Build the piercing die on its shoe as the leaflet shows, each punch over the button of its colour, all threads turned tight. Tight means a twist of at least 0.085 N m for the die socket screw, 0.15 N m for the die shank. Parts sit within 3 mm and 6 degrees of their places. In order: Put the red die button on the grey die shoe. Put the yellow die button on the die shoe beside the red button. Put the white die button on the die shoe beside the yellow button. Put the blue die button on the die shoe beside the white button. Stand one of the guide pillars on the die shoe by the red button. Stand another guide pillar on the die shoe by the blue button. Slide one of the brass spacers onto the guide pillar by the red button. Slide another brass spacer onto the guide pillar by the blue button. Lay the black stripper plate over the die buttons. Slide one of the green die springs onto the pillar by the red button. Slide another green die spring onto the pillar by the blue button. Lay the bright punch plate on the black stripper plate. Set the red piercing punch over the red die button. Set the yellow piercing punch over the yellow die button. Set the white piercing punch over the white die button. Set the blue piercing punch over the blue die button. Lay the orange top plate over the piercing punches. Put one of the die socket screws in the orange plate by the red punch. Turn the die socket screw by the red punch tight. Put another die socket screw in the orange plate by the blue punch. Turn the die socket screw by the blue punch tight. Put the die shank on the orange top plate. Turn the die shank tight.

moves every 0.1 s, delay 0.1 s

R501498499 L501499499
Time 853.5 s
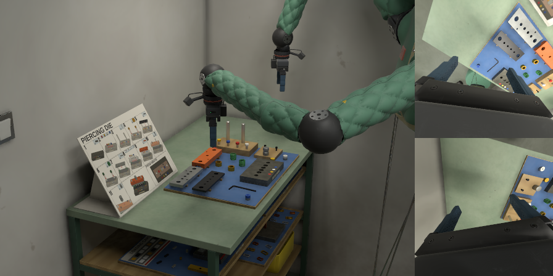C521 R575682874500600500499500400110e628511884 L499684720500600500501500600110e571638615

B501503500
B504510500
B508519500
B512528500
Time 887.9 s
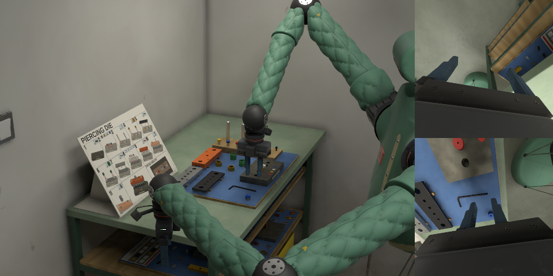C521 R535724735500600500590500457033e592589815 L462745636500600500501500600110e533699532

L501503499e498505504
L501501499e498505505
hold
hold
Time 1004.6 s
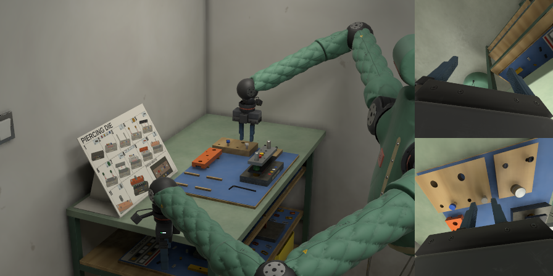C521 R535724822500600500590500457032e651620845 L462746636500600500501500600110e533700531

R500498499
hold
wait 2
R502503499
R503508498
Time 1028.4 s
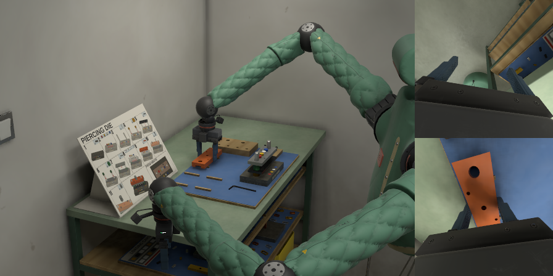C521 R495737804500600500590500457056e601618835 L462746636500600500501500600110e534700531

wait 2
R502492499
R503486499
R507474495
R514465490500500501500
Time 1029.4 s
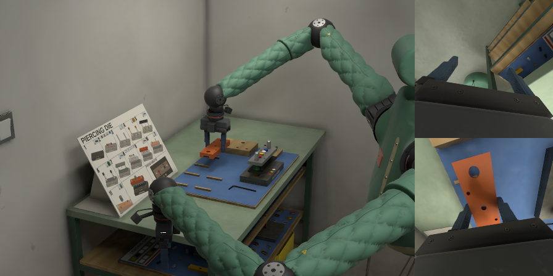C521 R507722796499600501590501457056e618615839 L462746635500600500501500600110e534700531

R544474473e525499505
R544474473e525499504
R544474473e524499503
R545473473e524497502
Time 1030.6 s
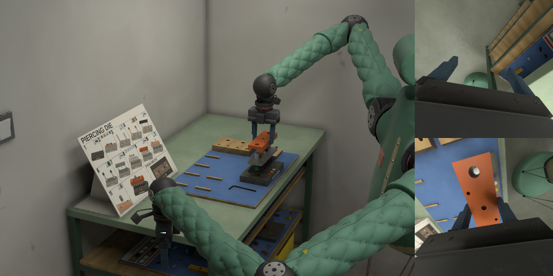C521 R547708771500600500590500457056e644613842 L462746636500600500501500600110e533700532

R502494499
hold
R502495499
hold
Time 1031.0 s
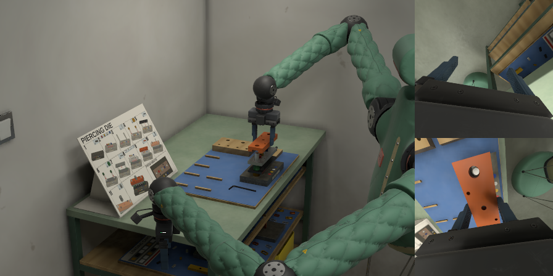C521 R547708771500600500590500457056e645613842 L462746635500600500501500600110e533700531

hold
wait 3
R502496499
R501497499
R501499499
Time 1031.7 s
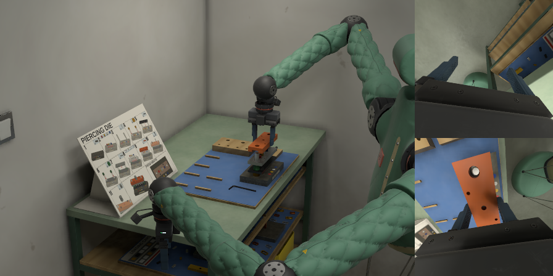C521 R547708771500600500590500457056e644613842 L462746635500600500501500600110e533700531

R501500499
R502500500
R502499500
R501497499
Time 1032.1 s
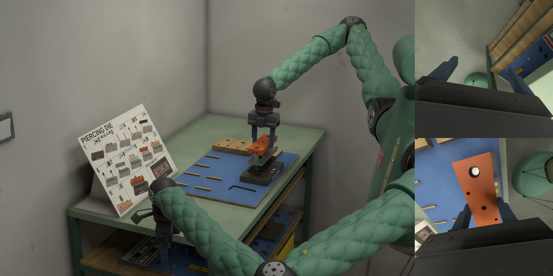C521 R547710771500600500590500457056e644614843 L462746636500600500501500600110e533700531

hold
hold
R502495499
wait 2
R502499500
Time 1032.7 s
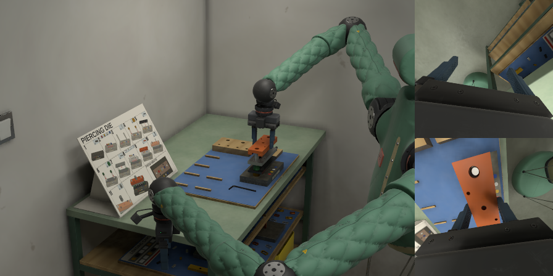C521 R547711771500600500590500457056e643614843 L462746635500600500501500600110e533700531

R502503500
R501507499
R501509499
R502506499
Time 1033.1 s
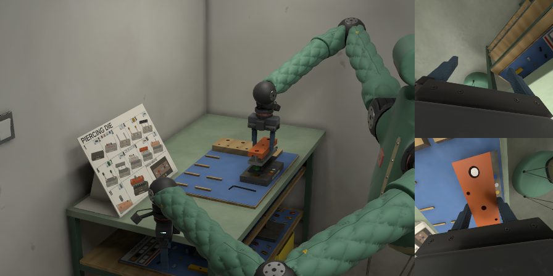C521 R547715771500600500590500457056e641617843 L462746635500600500501500600110e533700531

R502502500
hold
hold
hold
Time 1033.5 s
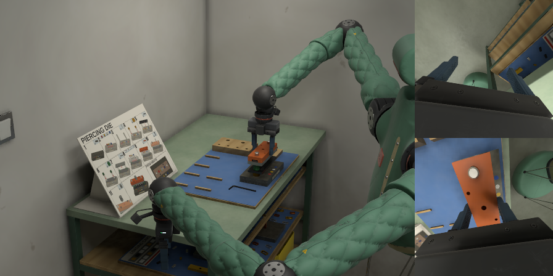C521 R547717771500600500590500457056e641617844 L462746635500600500501500600110e533700531

R501499499500500500510
hold
hold
R502498500
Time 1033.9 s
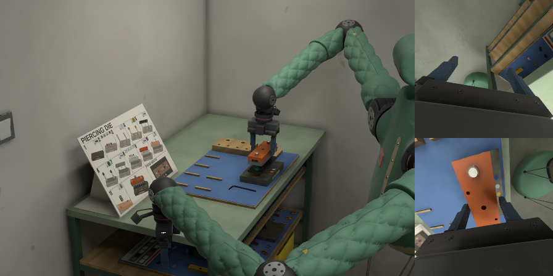C521 R547717771500600500590500457066e641618844 L462746635500600500501500600110e533700531

hold
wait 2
R502494499e496498499
R502488499e498495498
R501478500e502492498
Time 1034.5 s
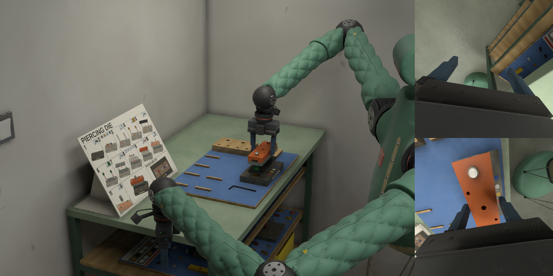C521 R547716771500600500590500457066e642616843 L462747636500600500501500600110e533700532

R502471502500500500497e506491497
R506473511e514492497
R509481521e521492498
R513493533500500500492e527491497
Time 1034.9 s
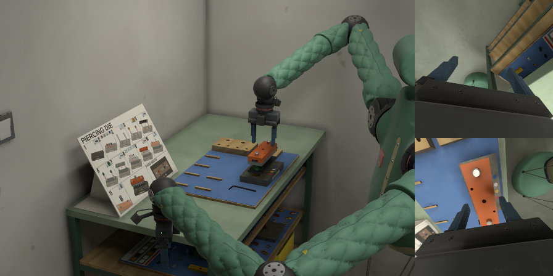C521 R548706774500600500590500457063e650611841 L462747635500600500501500600110e533700532

R516504541500500500484e528490495
R518510546e527488493
R518511545501500500492e522488492
R518511547e520490493
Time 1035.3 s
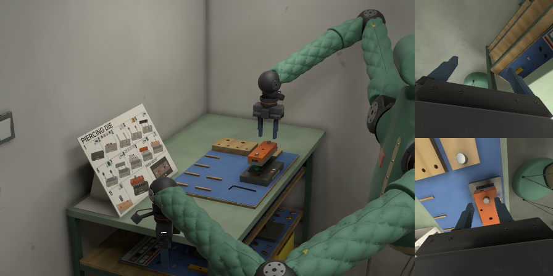C521 R555709792500600499590500457039e665604837 L462746635500600500501500600110e533700531

R518511547501500500492e516492493
R518510547
R518512546500500500495
R515514540
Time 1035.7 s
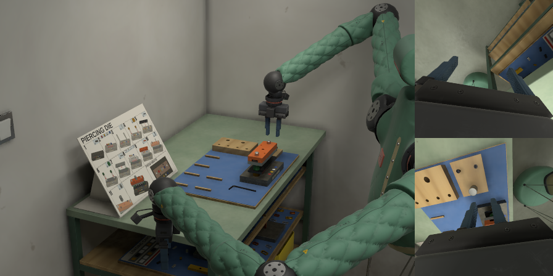C521 R562714812499600500590500457026e674600833 L462746635500600500501500600110e533700532

R512518531
R508523519
R504525508
R502520502
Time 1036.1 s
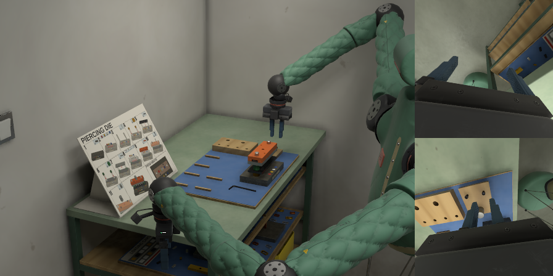C521 R566722823499600499590500457026e675601834 L462746635500600500501500600110e533700532

R501512500
R502504499501500500500
hold
hold
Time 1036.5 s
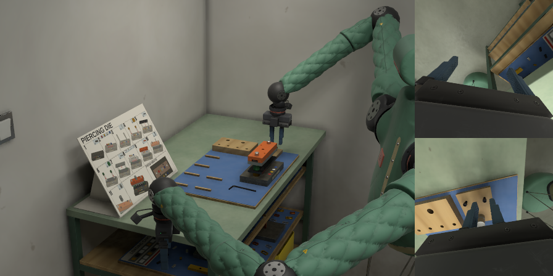C521 R567729824500600500590500457026e673603835 L462746636500600500501500600110e533700532

hold
hold
R501503499
R502507499
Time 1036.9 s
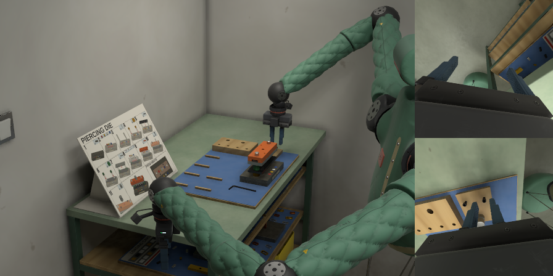C521 R567729824500600500590500457026e672604836 L462746635500600500501500600110e533700532

R503510499
R502509499
R501505498
hold
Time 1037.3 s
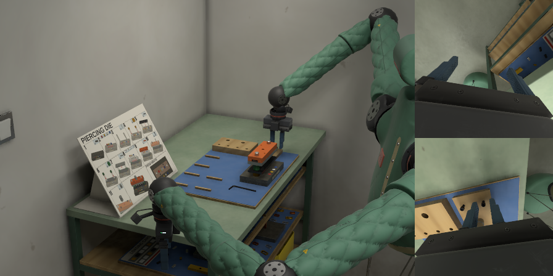C521 R567733824500600500590500457026e671605837 L462746636500600500501500600110e533700532

R501498499
R501497499500500500474
hold
hold
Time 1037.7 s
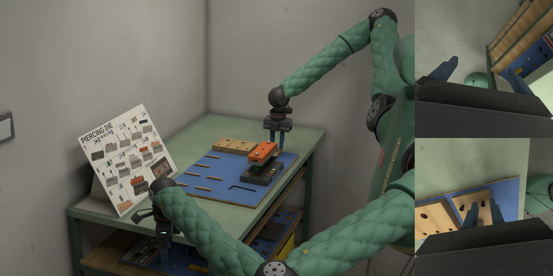C521 R567733824500600500590500457014e671605837 L462746635500600500501500600110e533700532

hold
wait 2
R501494500
R501488500
R501478499
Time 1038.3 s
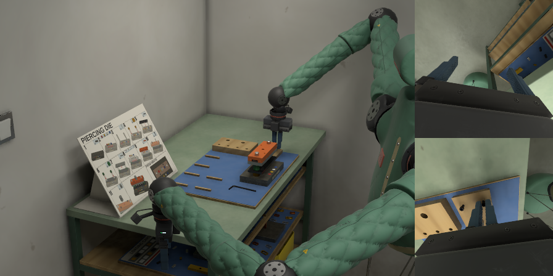C521 R567732824500600500590500457009e672604836 L462746636500600500501500600110e533700532

R501468498
R500459496
R498456490500496500500e507489493
R495461477500479500500
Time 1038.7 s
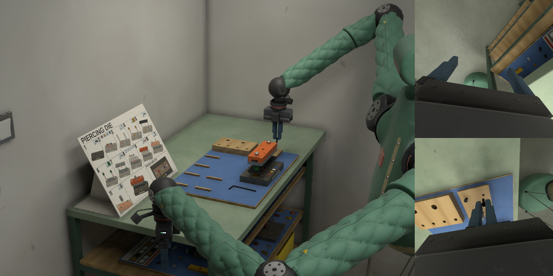C521 R567718823500600500591500458009e677598832 L462746635500600500501500600110e533700531

R491471464500461500500
R488479457500452500500
R487482455500450499500
R488483454500450499500
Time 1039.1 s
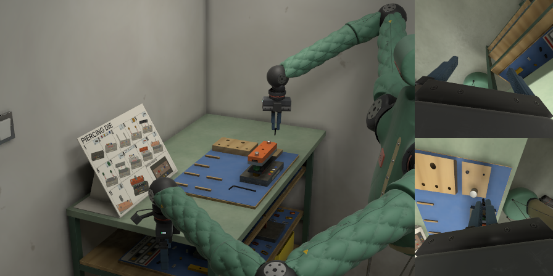C521 R562707808500600500599500513009e676605835 L462746635500600500501500600110e533700532

R488483452499449500500e473532519
R488483453499450500500
R488483454500451500500
R488484456500453500500
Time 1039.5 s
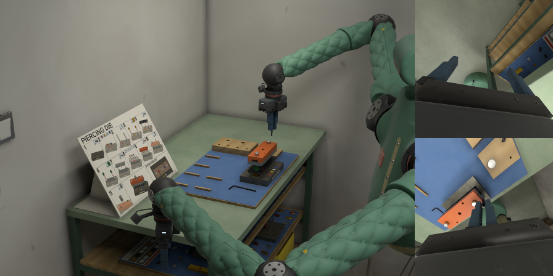C521 R556700788500600500564499577009e665619843 L462746635500600500501500600110e533700532

R490486460499458500500
R492489469499466500500
R496493481499479500500
R499495488500488500500
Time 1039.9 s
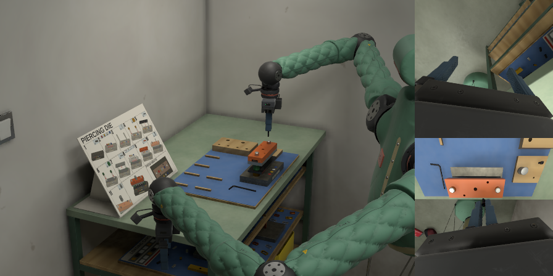C521 R551695774500600500513500599009e652638849 L462747636500600500501500600110e533700532

R500495490500491500500e478534505
R500496491500491500500e481528504
R500496492500491500500e483519502
R500496492500490500500e487502500
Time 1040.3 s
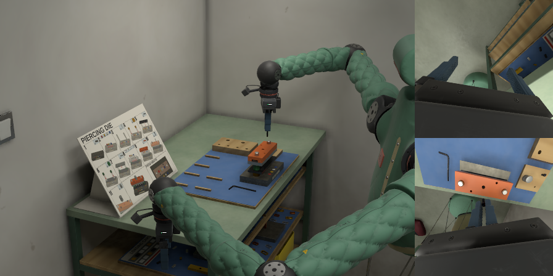C521 R550694770500600500500500600009e647645851 L462746635500600500501500600110e533700531

R500497491500490500500
R499496490500490501500
R499498488500490501500e492458492
R498507485500489500500
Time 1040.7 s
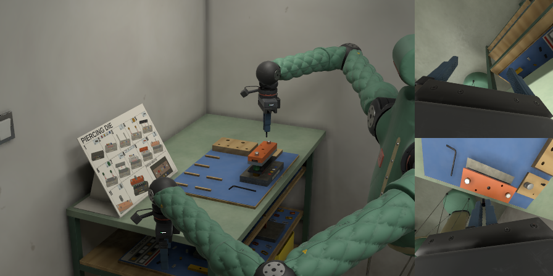C521 R549693766500600500484500599009e643638849 L462746636500600500501500600110e533700531

R497516485500490500500
R498524491499494500500
R500524497
R502519500
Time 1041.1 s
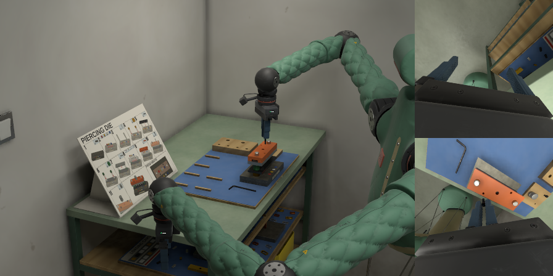C521 R548701761501600500472500596009e638631848 L462747635500600500501500600110e533700532

R502510500
hold
hold
R502498499
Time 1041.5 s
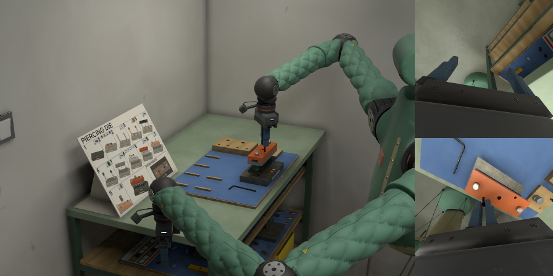C521 R548705761500600500472500596009e638632848 L462746636500600500501500600110e533700531

hold
hold
hold
hold
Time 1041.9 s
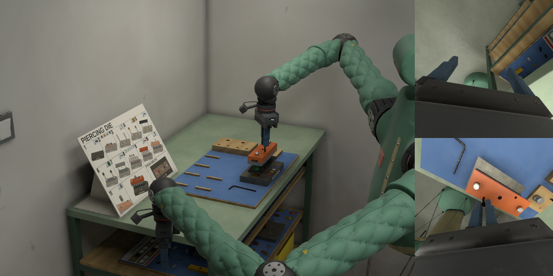C521 R548705761500600500472500596009e638632848 L462746635500600500501500600110e533700532

hold
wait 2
R501499500502500501500
R501501499504500503500
R502502499504500503500
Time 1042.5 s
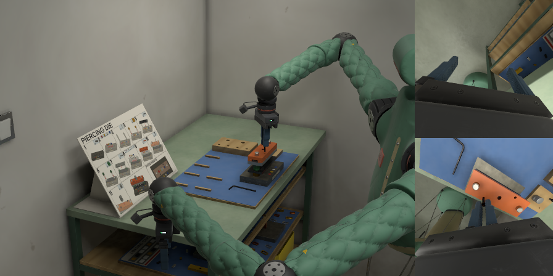C521 R548706761498600503472497596009e637630847 L462746636500600500501500600110e533700532

R502502499
R501503500501500500500
R501503500
R502503500
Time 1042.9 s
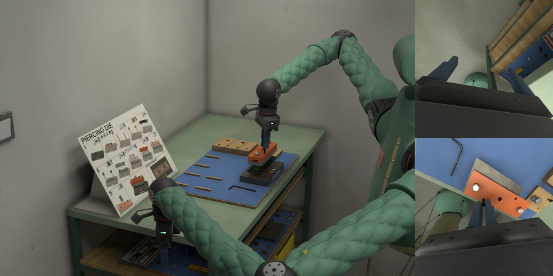C521 R548708761498600505472495596009e636628847 L462746636500600500501500600110e533700532

R502503500
R501503500
R501503499
R502503499
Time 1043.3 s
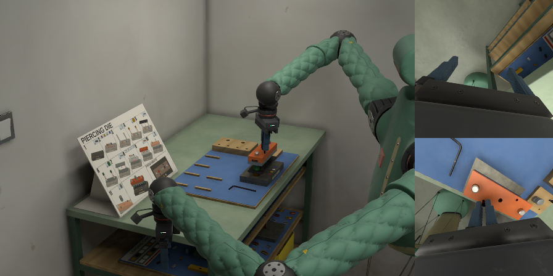C521 R548710761498600505472495596009e635629847 L462746636500600500501500600110e533700532

R502504500
R502504500
R502503500
hold
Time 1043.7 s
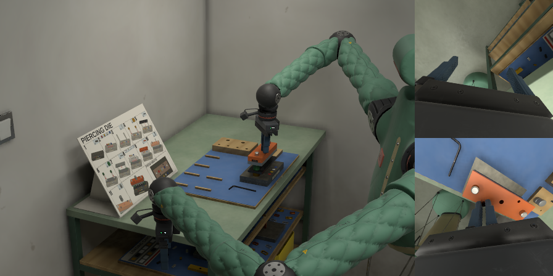C521 R548712761498600505472495596009e635629847 L462746635500600500501500600110e533700532

R501500500
hold
hold
R501500500498500499500
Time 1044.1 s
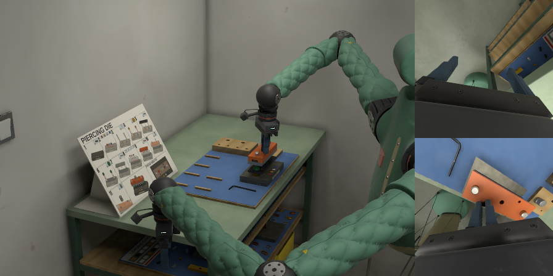C521 R548712761498600505472495596009e635629847 L462746635500600500501500600110e533700532

R501500500495504498500
R502500500496522499500
R502500500498542500500
R501500499500553500500
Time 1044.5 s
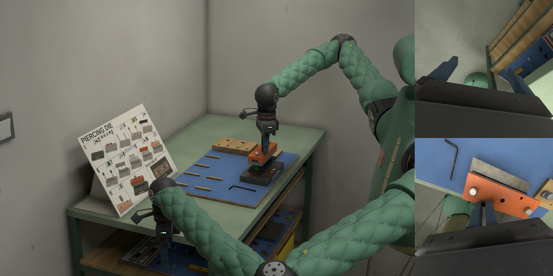C521 R548712761499600500502500600009e636632848 L462746636500600500501500600110e533700532

R501500499500557500500
R501500499500556500500
R501500500500557500500
R501500500500557500500
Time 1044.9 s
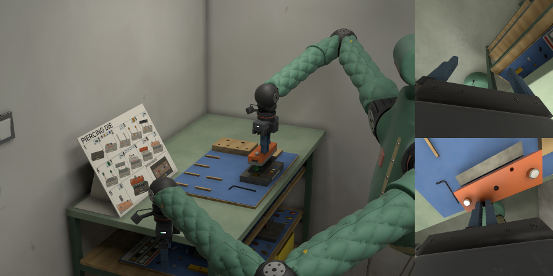C521 R548712761500600500576500566009e636626846 L462746635500600500501500600110e533700532

R501499500500556500500
R501499500500556500500
R501499499500557500500
R501498500500557501500
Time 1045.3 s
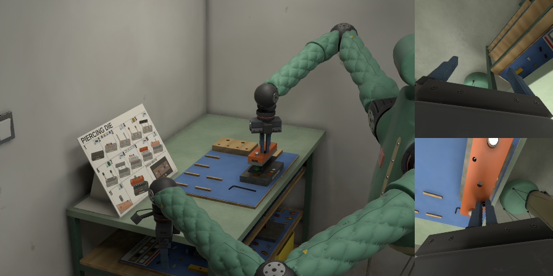C521 R548712761500600500599500490009e635620844 L462746635500600500501500600110e533700532

R501498500500557501500
R501498500500556500500
R501498500500556500500
R501498500500557500500
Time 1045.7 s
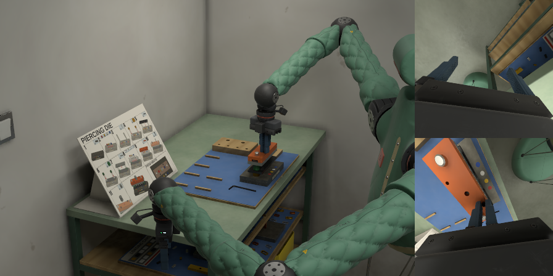C521 R548712761500600500559500419009e635613841 L462746635500600500501500600110e533700532

R501498500500556500500
R501498500500557500500
R501498500500557500500
R501498500500557500500
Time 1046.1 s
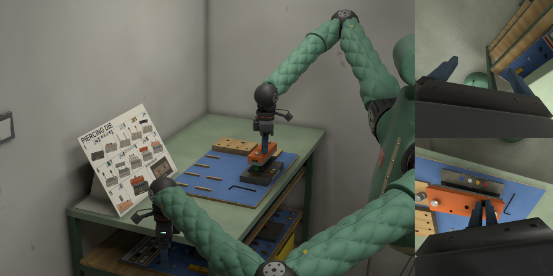C521 R548712761500600500481500402009e634605838 L462746635500600500501500600110e533700532

R501498500500557500500
R501499500501557500500
R501499500501556500500e488474484
R501498500500556501500
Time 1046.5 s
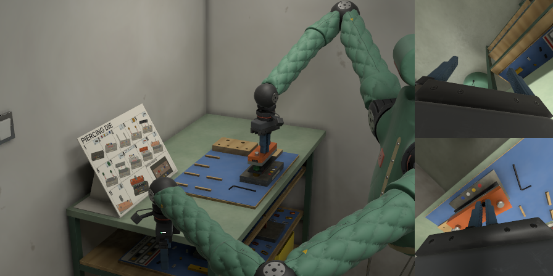C521 R548712761500600500414500450009e632595832 L462746635500600500501500600110e533700532

R501498500500555500500e488474481
R502498500500557500500
R502499500501551500510
R501498500501515500507
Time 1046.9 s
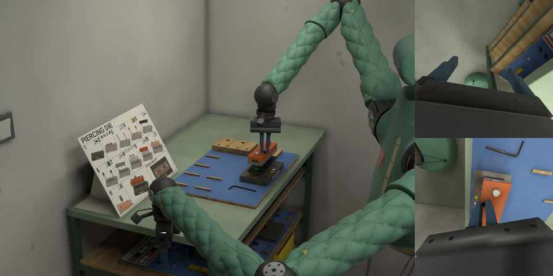C521 R548712761500600500403500526009e630584824 L462746635500600500501500600110e533700532

R501498500501472500500
R501498500500448500500
R502499500500443500500e497527518
R501499499500442500500
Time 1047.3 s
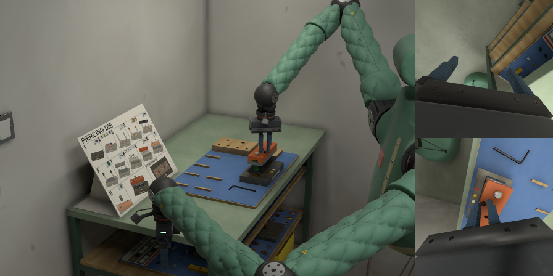C521 R547712761500600500402500479016e632590828 L462746636500600500501500600110e533700532

R501498498501442500500
R501498498501443500500
R502498499500442500500
R502499499500442500500
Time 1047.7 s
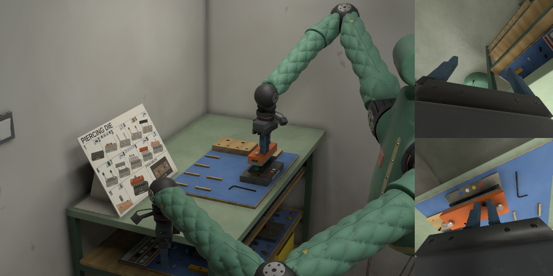C521 R548712761500600500461500408016e634603837 L462746635500600500501500600110e533700532

R501499500500443500500e495519508
R501498500500443500500
R501498499501442500500
R502498499501442500500
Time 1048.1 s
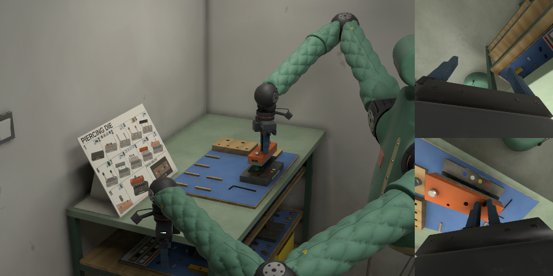C521 R547712761500600500543500410016e635612841 L462746635500600500501500600110e533700532

R502499499500443500500
R502499500500443500500
R501498500500443500500
R501498499501442500500
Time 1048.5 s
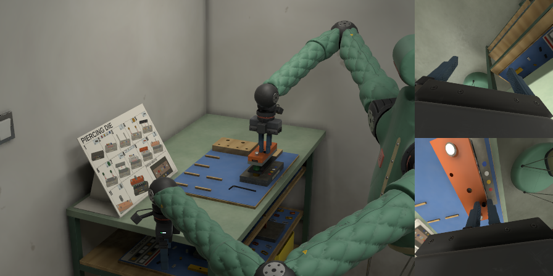C521 R548712761500600500596500472016e636620844 L462746636500600500501500600110e533700532

R501499499500442500500
R502498499500443500500
R502498500500444500500
R502498500500443500500
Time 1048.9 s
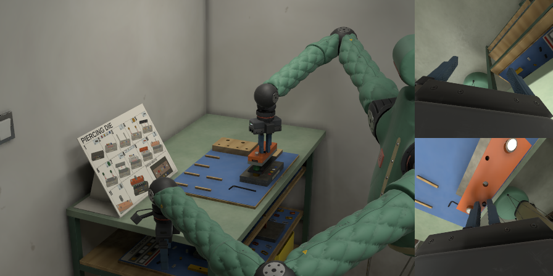C521 R548712761500600500584500554016e636627846 L462746635500600500501500600110e533700532

R501498500500444501500
R501499500500445501500
R502499500501445500500
R502499499501445500500
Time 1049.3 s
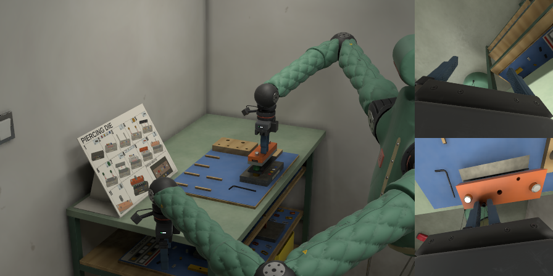C521 R547712761500600500528500596016e636631847 L462746636500600500501500600110e533700532

R502498499500446500500
R502498500500445500500
R502498500500454500500
R501498500500474500500
